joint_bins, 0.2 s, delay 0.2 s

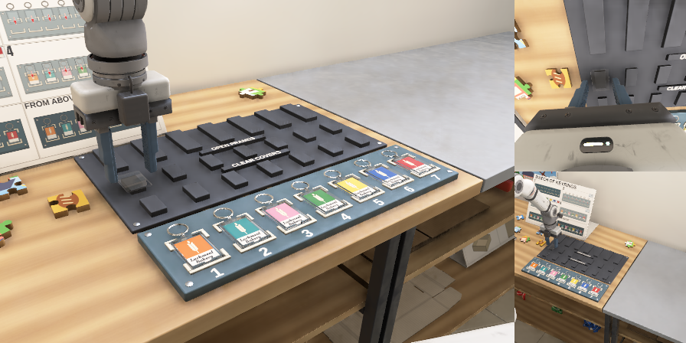R joints -23 44 99 0 37 2, 574 221 24, 0 0 -100, 36 -93 0, 44. Torso joints 483. Camera 0 197 317, 85 -23 -47, -24 -97 2

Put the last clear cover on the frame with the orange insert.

128 129 128 128 127 128 103 128
